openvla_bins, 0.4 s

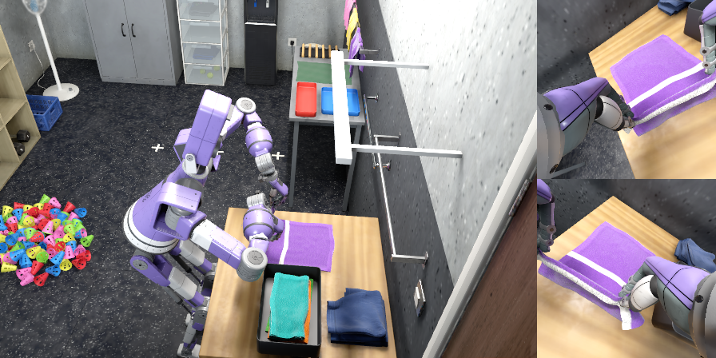R 6 236 2011, -27 64 72, 96 26 12, 0, tips 13 38 124, 22 50 126, 3 51 125, -13 47 122. L 27 116 2149, -28 77 58, -95 -29 -8, 0, tips 15 -37 126, 22 -53 126, 9 -51 126, -13 -47 122. Base. Camera 2391, 2 -75 -66

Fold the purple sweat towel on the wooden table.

149 148 136 126 120 137 0 128 128 128 128 128 128 128 128 128 128 128 128 150 149 136 133 122 138 0 128 128 128 128 128 128 128 128 128 128 128 128 128 128 128
